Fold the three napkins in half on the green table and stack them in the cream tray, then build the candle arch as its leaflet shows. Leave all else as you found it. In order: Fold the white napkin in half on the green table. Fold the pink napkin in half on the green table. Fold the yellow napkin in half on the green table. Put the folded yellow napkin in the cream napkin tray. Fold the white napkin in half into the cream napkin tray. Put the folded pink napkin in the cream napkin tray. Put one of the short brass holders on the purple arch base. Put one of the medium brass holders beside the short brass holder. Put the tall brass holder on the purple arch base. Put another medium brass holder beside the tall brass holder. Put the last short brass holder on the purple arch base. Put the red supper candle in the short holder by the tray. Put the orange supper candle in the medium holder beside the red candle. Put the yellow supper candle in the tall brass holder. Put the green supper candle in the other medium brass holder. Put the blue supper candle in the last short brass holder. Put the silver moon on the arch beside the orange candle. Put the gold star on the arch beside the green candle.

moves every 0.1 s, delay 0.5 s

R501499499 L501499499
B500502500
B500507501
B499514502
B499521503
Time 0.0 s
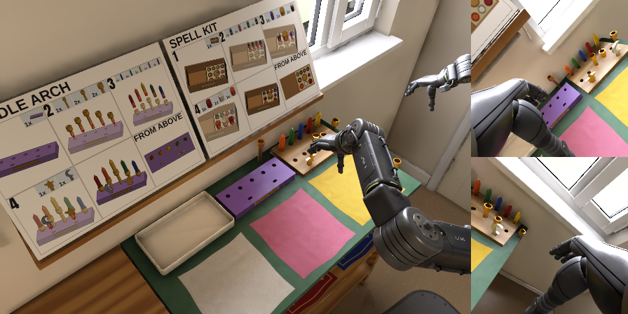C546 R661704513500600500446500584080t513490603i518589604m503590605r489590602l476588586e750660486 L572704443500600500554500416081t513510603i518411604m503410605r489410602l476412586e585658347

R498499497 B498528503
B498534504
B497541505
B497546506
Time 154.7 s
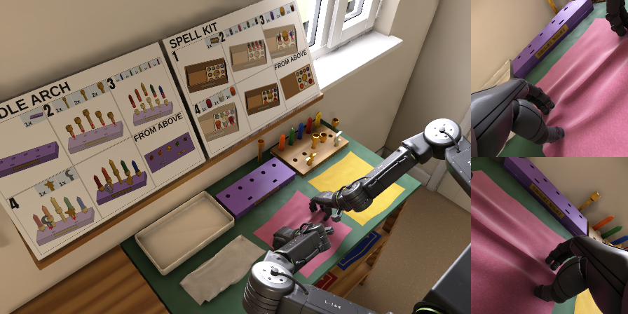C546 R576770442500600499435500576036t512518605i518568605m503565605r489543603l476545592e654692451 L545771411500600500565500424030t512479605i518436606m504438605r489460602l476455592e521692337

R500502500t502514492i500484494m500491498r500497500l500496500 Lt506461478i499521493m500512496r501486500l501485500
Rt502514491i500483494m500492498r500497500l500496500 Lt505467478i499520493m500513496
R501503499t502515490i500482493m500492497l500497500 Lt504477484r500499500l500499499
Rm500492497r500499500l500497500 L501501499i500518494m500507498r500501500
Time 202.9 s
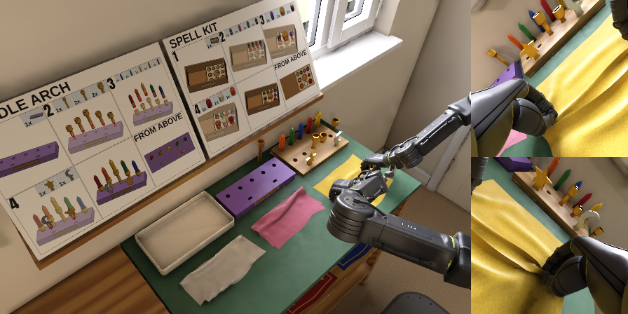C546 R627771487500600501435499576001t513538600i518550604m503553604r489551602l477553592e706694497 L596771460500600500565500424000t511458600i515455604m503454604r489457602l477455592e574694384

Rt500492501 Lt501498501i500506499m500506500
Rt500492501i500505501
Lt502490497i499507498m501503498
Lt505471487i498516493m501510495
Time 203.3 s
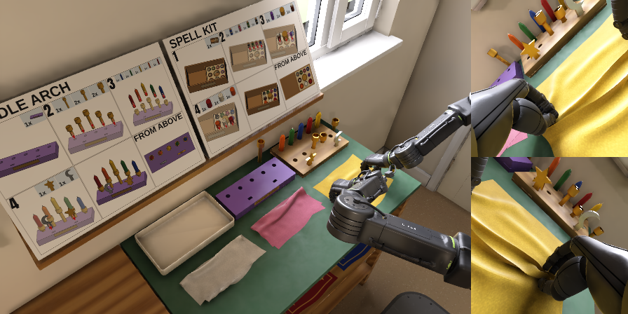C546 R627771487500600501435499576014t512527603i517554604m503555605r489556602l477558592e706694497 L596771460500600500565500424000t511460603i517456606m504455605r489459603l476458592e574694384

Lt508459474i497523487m501514492
R501501499 Lt509459471i497525485m502515492
Rm500502500 Lt509462472i497524486m502514492
Rt500497501 Lt509463473
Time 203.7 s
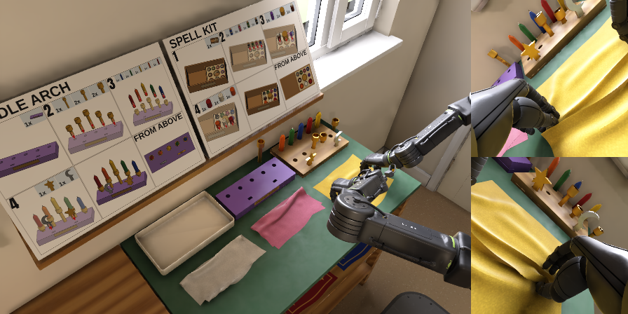C546 R627771487499600501435499576022t513522604i518556606m503556605r489556603l477558592e706694497 L596770460500600500565501424000t511463605i518458606m503457607r489462602l476460592e574694384

Lt509464474
Ri500502500m501500500
Rt500498501m500499500
hold
Ri500498500m500499500
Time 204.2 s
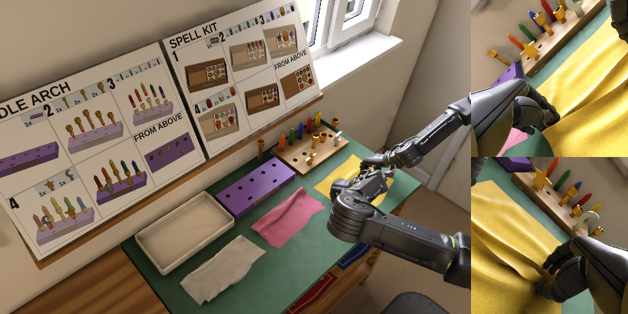C546 R627771487500600501435499576023t513521604i518557606m503557605r489556603l477558592e706694497 L596771460500600500565500424000t511455603i518460605m503458606r489462602l476460592e574694384

Rt500498500m500499500
hold
hold
Rt500499500
hold
Ri500499500
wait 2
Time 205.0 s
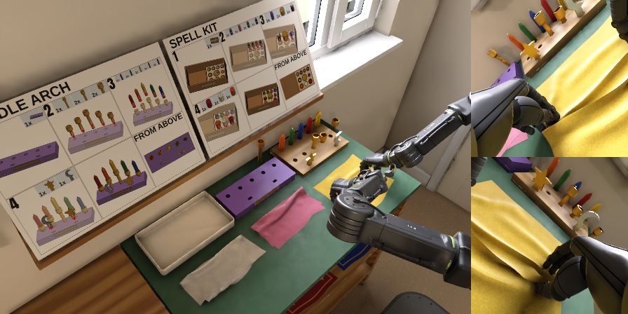C546 R627771487500600500435499576022t513522605i518556605m503556605r489556603l477558592e706694497 L596771460500600500565500424000t511455603i518459605m503458605r489462602l476460592e574694384

Rt501500500i500499499
hold
hold
hold
hold
Rt500501500i500500501
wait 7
Rt500502500i500501500
Ri500501499
hold
hold
hold
Rt501502499i500500501
hold
hold
Rt500501500
Rt500499501
hold
hold
Rt499498500
hold
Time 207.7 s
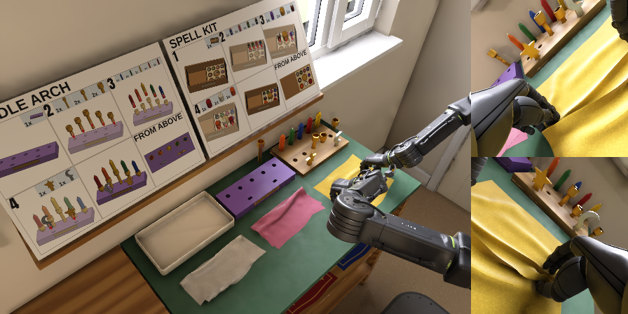C546 R627771487499600501435499576019t513524604i518556605m503556605r489556603l477558592e706694497 L596771460500600500565500424000t511455603i518459605m503458605r489462602l476460592e574694384

hold
Rt499498500 L502497500
L503492500
L503487501
Ri500500499 L502485500t508465475i496523487
Rt500498501m500501500 L501484499t506475484i498516491m501508495r500497500l500497500
L502485498t503492496i499507497m500504498
Ri500500501 L503488497t501513501i499494500m500494500r500491500l500491500
Ri500500501 L504492495t500520501i501489501m500489500r499484501l500486500
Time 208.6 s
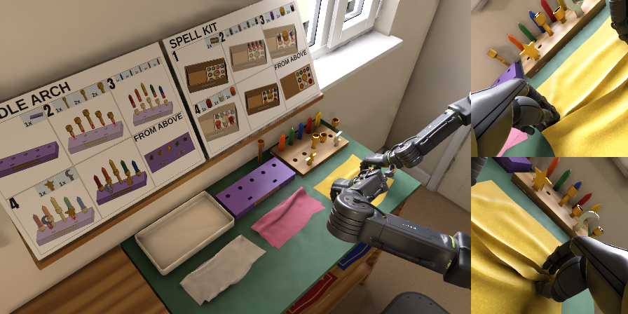C546 R627771487499600501435499576020t512523604i518556605m503556605r489556603l477558592e706694497 L596769460500600500565500424000t512455603i518459605m503458605r489462602l476460592e574693384

L505496494t500524501i502482502m500486501r500483500l500486500
L505498494t501528502i502478502m499481501r500484500l500482500
L505499495t500522500i500480500m500481500r501484499l500484500
Lt500514500l500487500
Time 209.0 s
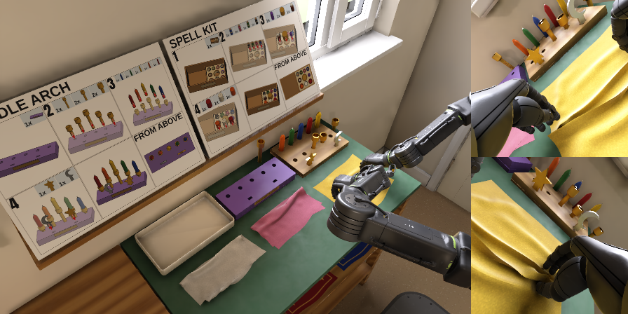C546 R627771487500600500435499576020t513523604i518556605m503556605r489556603l477558592e706694497 L596765460500600500565500424000t512455603i518459605m503458606r489460602l477458592e573691383

L502500498i498493499r500493500l501493499
Lr500497500
L501502499t501501501
L501502499l500499500
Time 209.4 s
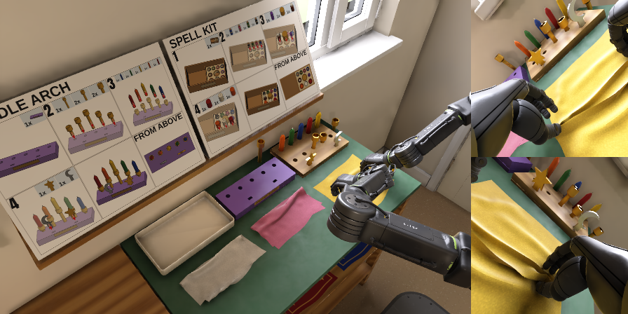C546 R627771487500600500435499576020t513523605i518556605m503557605r489556603l477558592e706694497 L598763458500600500565500424023t511478604i520442606m503443606r489441603l476441592e573690382

Rt500497500 L501504499
L500505499e500500501
Ri500501500 L500506499
L500507500
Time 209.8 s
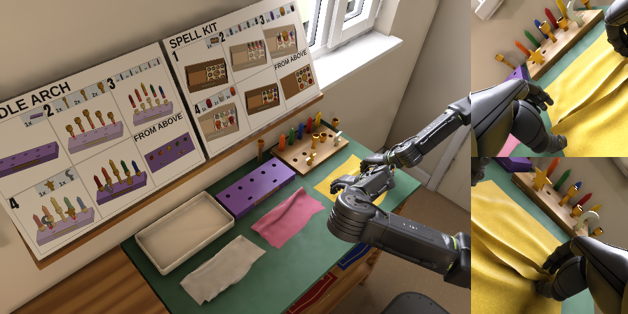C546 R627771487500600500435499576021t513523605i518556605m503557605r489556603l477558592e706694497 L599763458500600500565500424050t511492604i518429605m503429606r489430602l477428592e573690382

L501508500
L501509500
Ri500501500 L501510499
Rm500499500 L501509499
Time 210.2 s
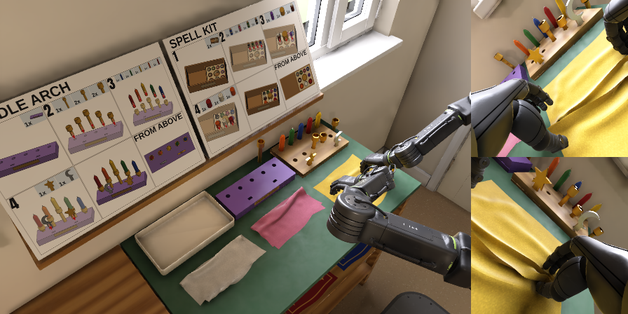C546 R627771487500600500435499576021t513522604i518556605m503557605r489556603l477558592e706694497 L599764457500600500565500424051t512492605i518429605m503429606r490429602l477427592e573691382

hold
hold
hold
hold
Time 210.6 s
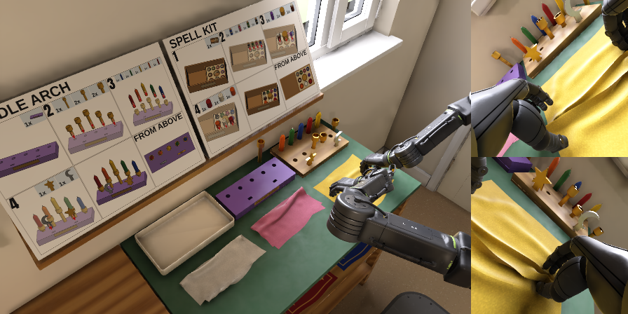C546 R627771487500600501435499576021t513522604i518556605m503557605r489556603l477558592e706694497 L599768457500600500565500424051t512492605i518429605m503429606r490429602l477427592e573692383

Rt500498500r500499500l500499500
Rt500506499i500497499m500498499r500495500l500495500 L501501500
Rt501513497i500493499m500496499
R501501499t502520494i500490497m500495498 L500502500
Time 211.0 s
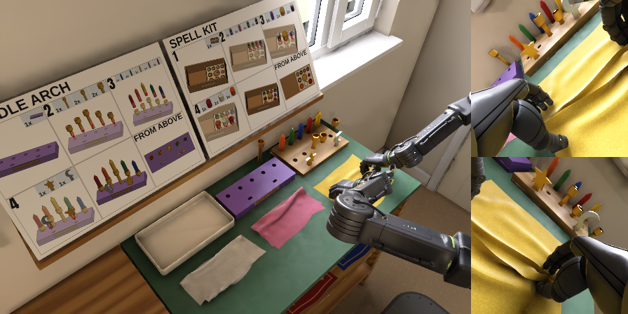C546 R627771487500600501435499576021t513522604i518556605m503556605r489556603l477558592e706694497 L599770457500600500565500424051t512492605i518429605m503429606r490429602l477427592e573693384

Rt502516495m500496499r500497500l500498500 L500502499
Rt500505499i500497499r500497500l500497500 L500502499
R501500499t500498501i500500501m500499501
R501501499t499496502i500501501r500498499 L501501499
Rt499495502r500498499l500498500 Lt500498500i500503500m500503500r500503500l500503500
Rt499495502r500498500 L500502499t501493500i500504500r500506500l500506500
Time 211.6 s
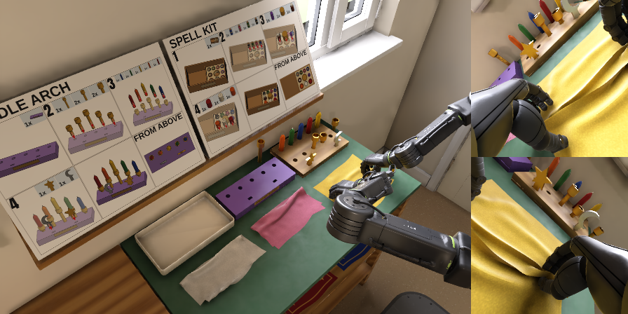C546 R627771487500600500435499576001t514536601i518549603m503552604r489552603l477553592e706694497 L599770458500600500565500424051t512492605i518429605m503429606r490429602l477427592e573694384

Rt500496501 Lt502475496i499513499m500508499
Ri500502501l501499500 L501502499t504461487i499521496m500513497r500505500l500504500
Rt500496501m500500501 Lt503464486i499520495m500515497r500506500l500506500
Lt498517503i500493501m500501501r500500499l500500501
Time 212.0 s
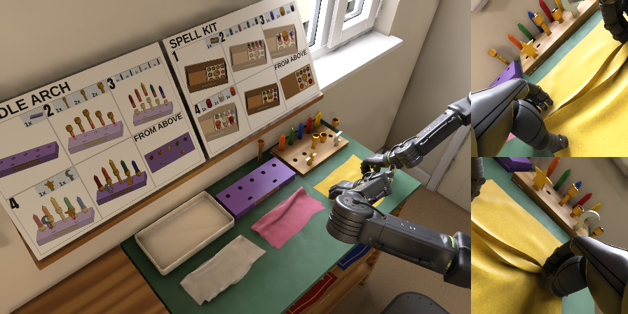C546 R627771487499600501435499576002t514535602i518549604m503551604r489549602l476550592e706694497 L599771457500600500565500424051t512492605i518429605m503429606r490429602l477427592e573694384

Rt500496501r500499500 Lt497531508i501486503r500498500l500498500
R501500499500500500500 Lt498531507i501485502m500493502
R500500500 Lt500512501i501488501m500494501
R500500500 Lt500505501i501491501m500495501
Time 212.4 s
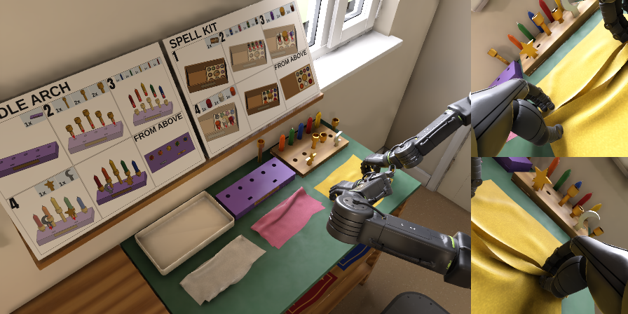C546 R627771487499600501435499576005t513532603i518549604m503551604r489547602l477549592e706695497 L598771457500600500565500424018t514469601i517443604m503434605r490435602l477433592e573694384

Lt500504501
hold
Li500496500m501497501
Li500497500
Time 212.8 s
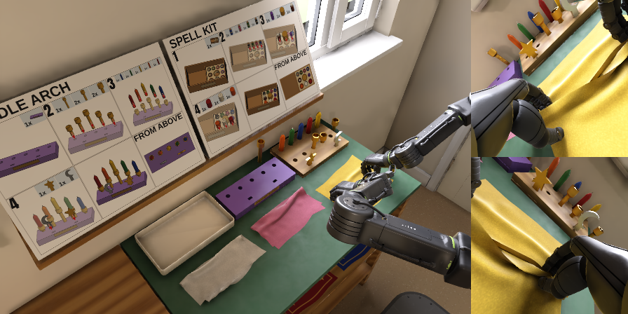C546 R627771487499600501435499576009t513529604i518550605m503552605r489546602l477548592e706694497 L599771457500600500565500424036t512485604i518436605m503437605r490435602l477433592e573694384

Li500498500m500498501
Rt500503500i500499500m500499500 Lt500498500i500502500m500502500r500504500l500503500
Rt501516494i499492497m500495498 Lt500495500i500504500m500505500r500505500l500505500
R501501499t504530485i499484493m500491496l500499500 Li500505500m500505500r500505500l500505500
Rt505534478i499481491m500489495r500499500 L501501499t500494500i500505500m500505500r500505500l500505500
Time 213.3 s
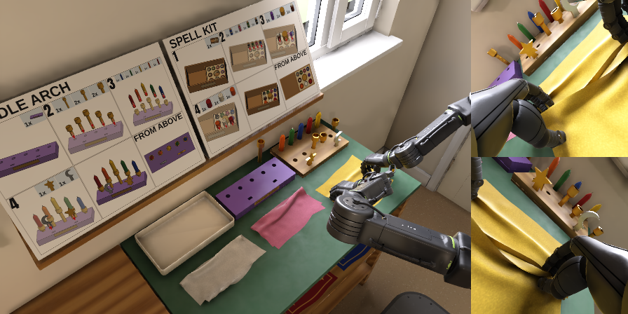C546 R627771487499600501435499576009t513529604i518550605m503551605r489546602l477548592e706694497 L599771457500600500565500424040t512486605i518433606m503434605r490435602l477433592e573694384

R500501499t505531480 Lt500493500i500506500m500506500r500505500l500505500
R500501500t505531479i499481491r500498500l500499500 Lt500493499i500507499r500505500l500505500
R500502500m502490496r500498500l500498500 Lt500492499i500507499m500506499r500505500l500505500
Rt505531479i498479490r500498500l500497500 Lt500492499i500506499m500506499r500505500l500505500
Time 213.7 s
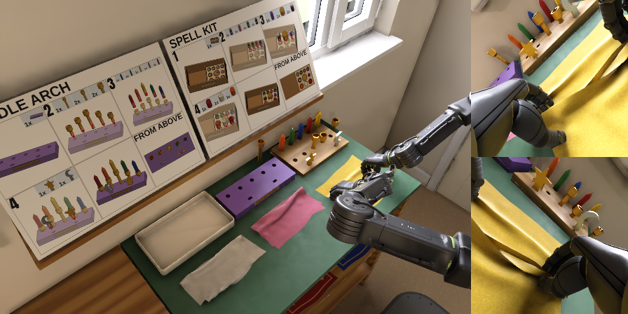C546 R627771487499600501435499576000t513535602i517547604m503549604r489546602l477548592e706695497 L599771457500600500565500424039t512486605i518433606m504436606r490439602l477437592e573694384

Lr500505500l500505500
Rm500491496r500499500 Lt501494500i500503501m500505500r500506500l500505500
R500501499m500490495r500499500l500499500 L499501500i500503501m500504501r500506500l500505500
Rt504532478 Lt501493499i500504500m500504500r500506500l500505500
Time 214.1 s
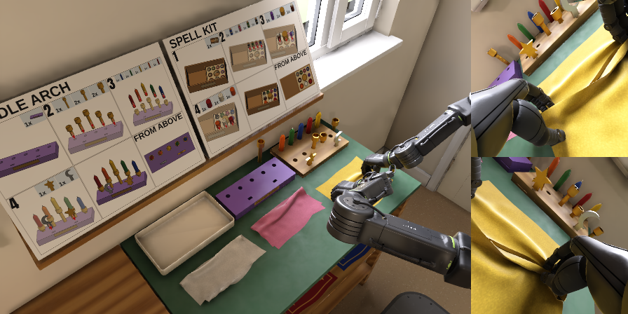C546 R627771487499600501435499576000t514538602i518548604m502545603r489545602l477547592e706695497 L599771457500600500565500424031t512483605i518440606m503440606r490444602l477442592e573694384

Ri497478489r500499500 L499502500t501497500i500506500m500505500r500506500l501505500
R500502499 Lt501497499i500506500m500506500r500506500l501506500
L499501500i500506500m500505500r500506500l500505500
Rr500499500l500499500 Li499507499m500506499l500505500
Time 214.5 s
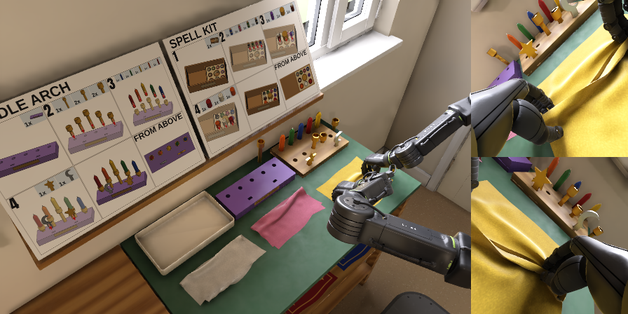C546 R627771487499600501435499576000t514537602i519548604m504545604r489543602l477544592e706695497 L599771457500600500565500424021t512479605i518445605m504446605r490451602l476449592e573694384

R500501499 Li499507499m500506500
Li500507499m500505500
Li500505499m500505500
Lt501489497i499507497m500502498
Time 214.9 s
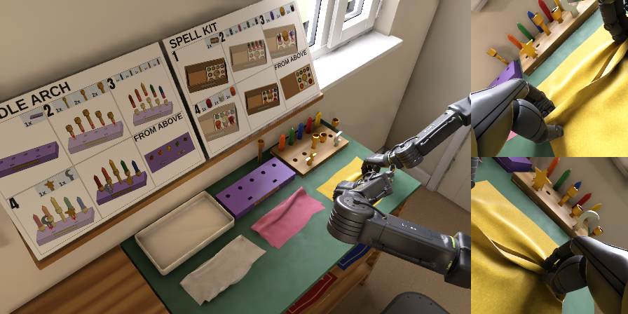C546 R627771487499600501435499576000t514538602i519548605m503545604r489542603l477544592e706695497 L599771457500600500565500424013t512477605i518451606m503453606r489459603l477456592e573694384

L501502499t503472489i498514493m501506496
Lt505461479i498520489m501510494
L501501499t506461477i498521488m501511494
Li497522487
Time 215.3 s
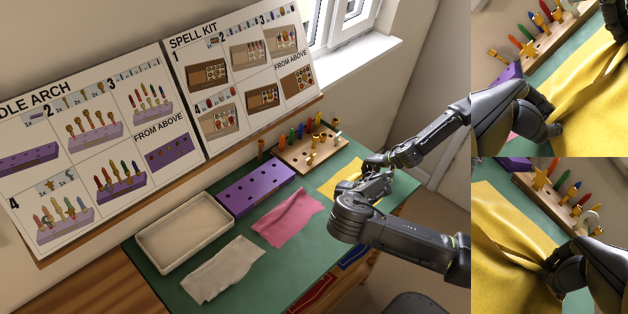C546 R627771487499600501435499576000t514538602i519548605m503545604r489541603l477543592e706695497 L599771458500600500565500424006t513475604i518456606m503458606r489462603l477460592e573694384

Lt505463476i497524486m501513493
R500502499 Lt505463476i497525485
Lm502512493
hold
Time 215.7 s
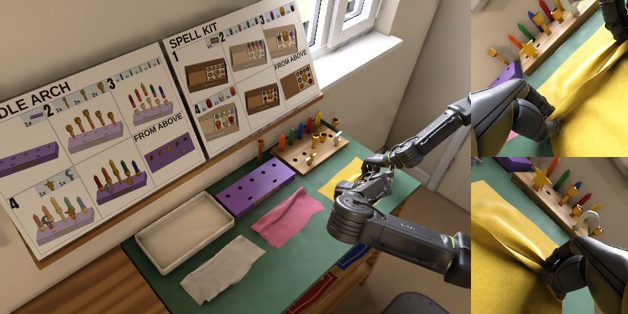C546 R627771487499600501435499576000t514538602i519548605m503545604r489541603l477543592e706695497 L599771457500600500565500424000t514471603i518459605m504459605r489462603l477460592e573695384

R500501500 L500501499t505463476
Lm502512493
hold
Lt505463476i496526485
R500501499
hold
Lt505462476
hold
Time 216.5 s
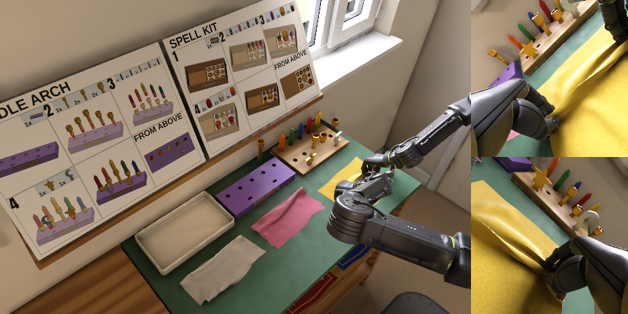C546 R627771487499600501435499576000t514538602i519548605m503545604r489541603l477543592e706695497 L599770457500600500565500424000t514468603i518458606m503462605r489462603l477460592e573694384

R499500498 L499500498
R497497497 L497498497t505462475
R495494495 L495495495
R494492494m501490495 L493493494
R495490494500500500500i497477489 L494490495i495527484
R497489495 L495489496
R498488496499500499500 L496488497
R498487497t505533477 L497488497
R498486497i497477488r500499500 L497487497
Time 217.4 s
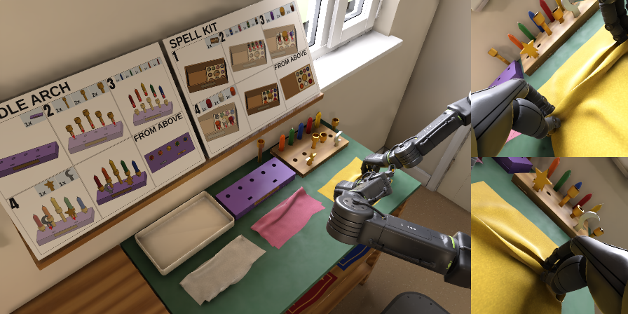C546 R626770486500600501435499576000t514538602i519548605m503545604r489541603l477543592e705694496 L598770457500600500565500424000t514467604i519457606m503462605r489462603l477460592e573694382

R498485497 L497486498
R499485498 L498485498
R500485499 L499484499
R500484499e501489499 L500483500e501488499
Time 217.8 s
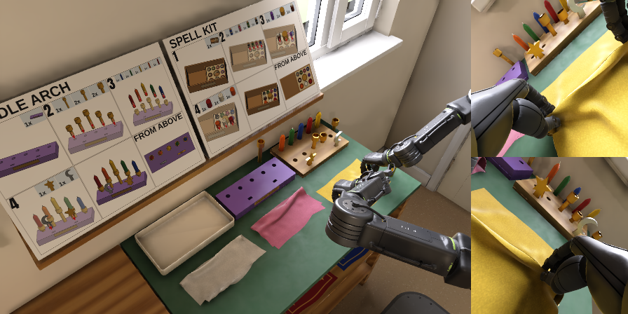C546 R625767485500600500435500576000t514538602i519547605m504545604r489541603l477543592e704693496 L596767456500600500565500424000t515467603i519457606m503463605r489462603l477460592e572692380

R500483499 L500483500
R500482499 L500482500
R501482499 L500483500
R501483499 L500483500
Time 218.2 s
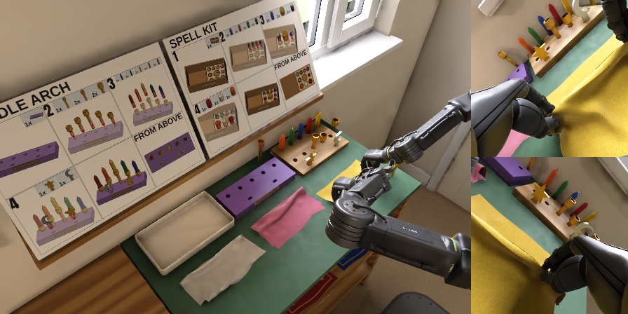C546 R624762484500600500435500576000t514538602i519547605m504545604r489540603l477543592e704690496 L595762455500600500565500424000t515466603i519457606m503463605r489462603l477460592e571690378

R501484499 L500484500
R501484499 L500484500
R501484499 L500484500
R501485499 L500485500
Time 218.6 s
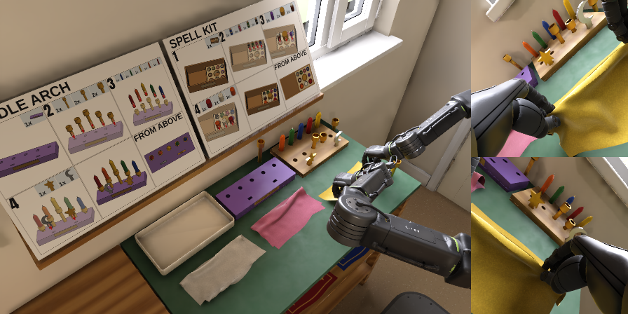C546 R624757484500600500435500576000t514538602i519547605m504545604r489540603l477543592e705687496 L594757455500600500565500424000t515466603i519456606m503463605r489462603l477460592e572686377

R500486500 L500486500
R500487500 L500486500
R500487500e500491498 L500487500
R501487499 L500487500
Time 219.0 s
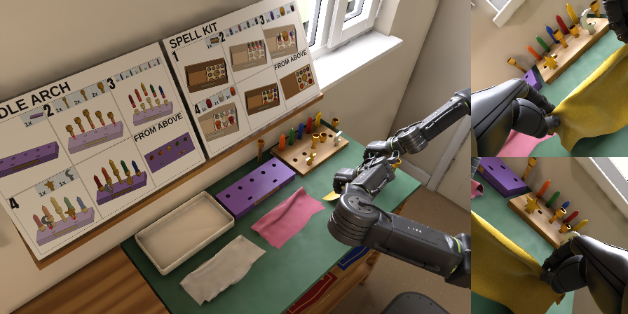C546 R624751484500600500435500576000t514538602i519547605m504545604r489540603l477543592e706684496 L594752455500600500565500424000t515466603i519456606m503463605r489462603l477460592e572683376

R501487499 L500488500
R501490499 L500490499e502493500
R501494499
hold
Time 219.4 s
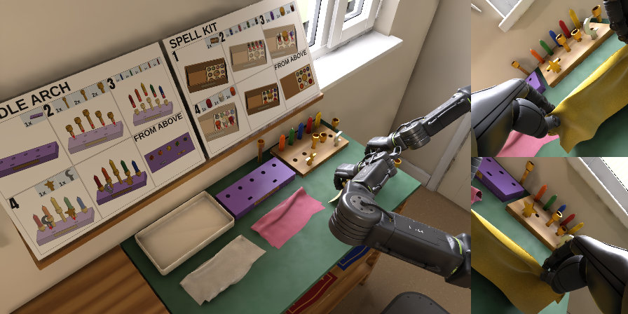C546 R624747484500600500435500576000t514538602i519547605m504545604r489540603l477543592e707682495 L594747456500600500565500424000t515466603i519456606m503463605r489462603l477460592e572681375

hold
hold
hold
hold
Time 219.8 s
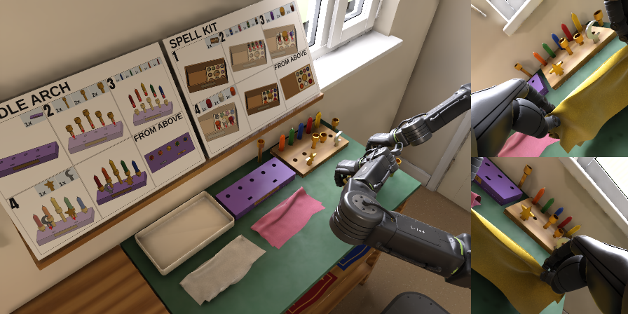C546 R624743484501600500435500576000t514538602i519547605m504545604r489540603l477543592e707679495 L594743456500600500565500424000t515466603i519456606m503463605r489462603l477460592e572679374

hold
hold
hold
hold
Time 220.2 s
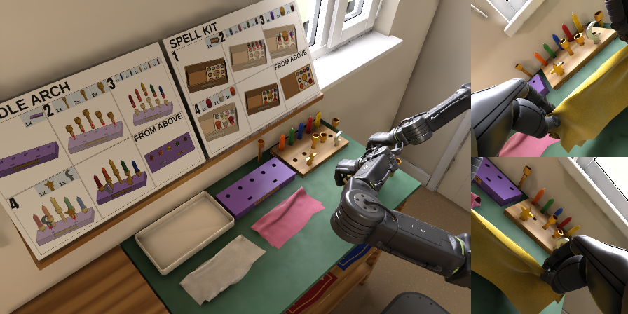C546 R624742484501600500435500576000t514538602i519547605m504545604r489540603l477543592e707679495 L594742456500600500565500424000t515466603i519456606m503463605r489462603l477460592e572678374

hold
hold
hold
hold
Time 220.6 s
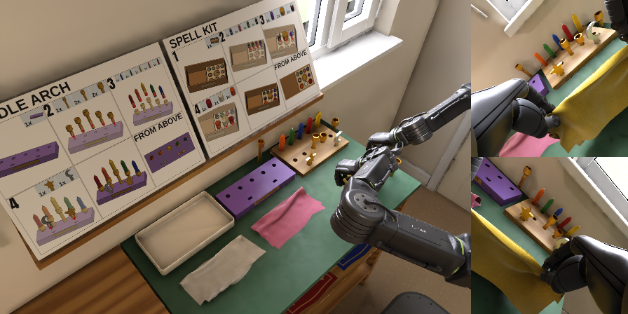C546 R624742484501600500435500576000t514538602i519547605m504545604r489540603l477543592e707679495 L594742456500600500565500424000t515466603i519456606m503463605r489462603l477460592e572678374

hold
hold
hold
hold
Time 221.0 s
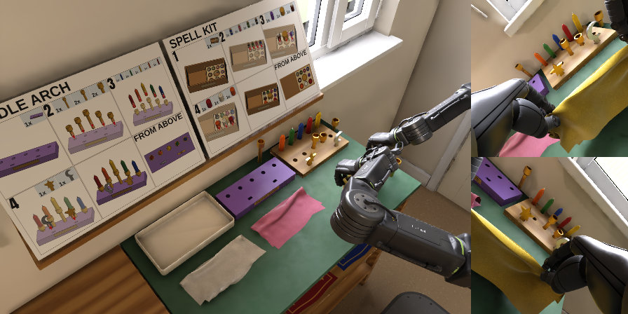C546 R624742484501600500435500576000t514538602i519547605m504545604r489540603l477543592e707679495 L594742456500600500565500424000t515466603i519456606m503463605r489462603l477460592e572678374

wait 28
R500503501 L500502502
R500507503 L499506504
R500510504500500501500 L498509505
R500511505 L498511505
R499512505 L497511506
R499512505 L497511506
R498512505 L496511506
R497512506 L495511506
R496512507499500499500 L495511507499501499500
